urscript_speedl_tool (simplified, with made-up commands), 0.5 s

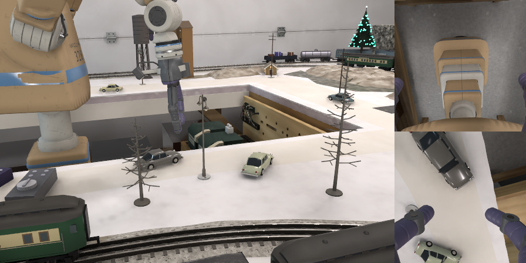R -46 221 765, 11 99 -3, 7 2 100, 58, tips 0 -38 146, 0 36 147. L -142 46 1175, 0 100 0, 28 0 -96, 126, tips 0 75 146, 0 -74 147. Camera 315, -1 30 95, 100 2 0

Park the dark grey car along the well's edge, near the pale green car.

right: speedl(in_tool([0.106, -0.061, -0.033, -0.10, 0.17, -1.14]), a=5)
right: rq_move(121)
right: set_thumb([0.000, 0.000, 0.000])
right: set_index([0.000, 0.000, 0.000])
left: speedl(in_tool([-0.001, 0.001, 0.000, 0.00, 0.00, 0.00]), a=5)
left: rq_move(0)
left: set_thumb([0.000, 0.000, 0.000])
left: set_index([0.000, 0.000, 0.000])
